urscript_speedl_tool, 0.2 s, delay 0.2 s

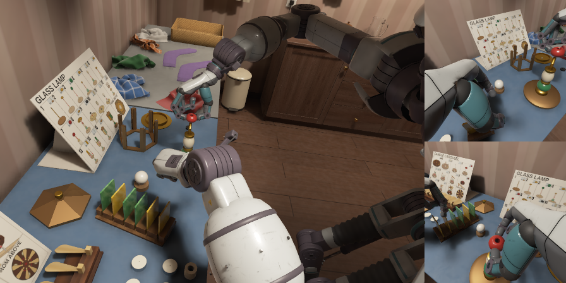R 2 528 779, 4 90 -42, -99 -3 -16, 16, tips 24 32 133, 26 83 135, 9 55 79. L -11 559 543, 16 90 40, 92 1 -39, 27, tips 22 -25 153, 22 -91 155, 9 -55 92. Base. Camera 1481, 8 61 79, 99 -14 0

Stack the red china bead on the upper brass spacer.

speedl(in_tool([-0.008, 0.002, 0.021, 0.00, 0.00, 0.00]), a=5) # right
rq_move(252) # right
set_thumb([0.000, 0.000, 0.000]) # right
set_index([0.000, 0.000, 0.000]) # right
set_middle([0.000, 0.000, 0.000]) # right
speedl(in_tool([0.000, 0.000, 0.000, 0.00, 0.00, 0.00]), a=5) # left
rq_move(196) # left
set_thumb([0.000, 0.000, 0.000]) # left
set_index([0.000, 0.000, 0.000]) # left
set_middle([0.000, 0.000, 0.000]) # left
set_base([0.000, 0.000, 0.00])
